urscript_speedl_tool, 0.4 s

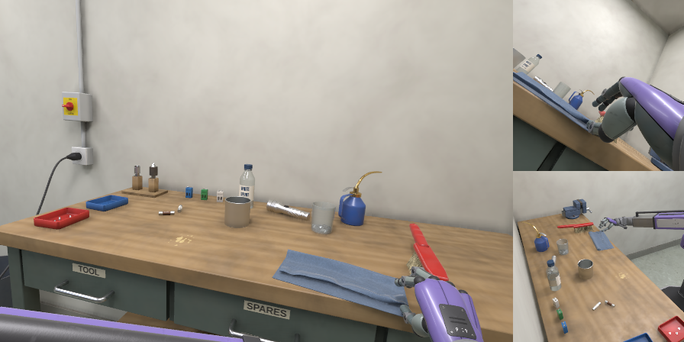R 286 279 422, 11 47 88, 9 -88 46, 28, tips 15 26 122, 24 69 124, 6 69 123, -8 30 75, -18 31 66. Camera 310, 1 16 99, 100 -7 0

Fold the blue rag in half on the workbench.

speedl(in_tool([0.010, -0.012, -0.046, 0.00, 0.00, 0.00]), a=5)
rq_move(177)
set_thumb([0.000, 0.000, 0.000])
set_index([0.000, 0.000, 0.000])
set_middle([0.000, 0.000, 0.000])
set_ring([0.000, 0.000, 0.004])
set_little([0.001, 0.000, 0.008])
